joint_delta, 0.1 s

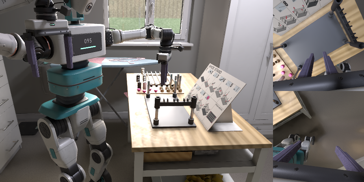R joints 139 70 -94 129 131 -111 66, 260 -280 366, 0 0 -100, 0 -100 0, 128. L joints 100 60 -94 109 95 -93 62, 434 288 197, 1 2 -100, 22 -97 -1, 34. Torso joints 388. Base. Camera 874 -697 553, -50 79 -36, 84 54 2

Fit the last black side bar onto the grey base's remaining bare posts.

R500500500501500500501500 L499601507576499487401500 B500500500
